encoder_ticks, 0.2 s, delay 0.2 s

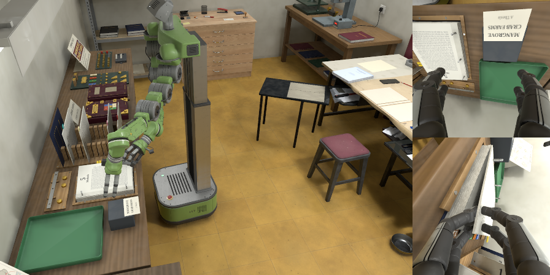R joints -75 15 22 54 -45 -51 72, 398 406 47, 76 55 -36, 22 30 93, 0, tips 19 -7 146, 18 6 144, -18 6 144, -18 -8 147. L joints 59 76 1 27 68 -131 -102, 485 701 200, 28 -19 -94, 13 98 -16, 126, tips 18 74 147, 18 -74 147, -18 -74 147, -18 74 147. Torso joints 689. Base. Camera 401 1860 1208, -24 -77 -58, -95 31 -1
1197,2217,2304,2659,1540,1468,2870,0,19,-7,146,18,6,144,-18,6,144,-18,-8,147,2715,2914,2058,2358,2821,556,888,126,18,74,147,18,-74,147,-18,-74,147,-18,74,147,689,0,0,2048

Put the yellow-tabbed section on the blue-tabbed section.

1178,2118,2366,2749,1589,1433,2816,0,19,-8,146,18,7,145,-18,7,144,-18,-9,147,2716,2881,2095,2375,2845,524,915,126,18,74,147,18,-74,147,-18,-74,147,-18,74,147,689,0,0,2048
